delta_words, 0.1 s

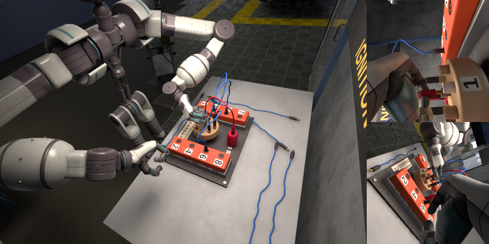R -159 615 388, 50 86 -8, 39 -15 91, 6, tips 24 39 133, 26 77 135, 8 54 93. L 38 659 670, 90 40 -16, 7 23 97, 0, tips 21 -45 131, 27 -72 134, 9 -56 79. Base. Camera 807, -10 70 70, 99 14 0

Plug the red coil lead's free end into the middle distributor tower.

R right 0 close 1t500500500i500500500m500500500 L right 1 down 5 away 1 tipnear 1t508473484i506526483m500500500 B500500500
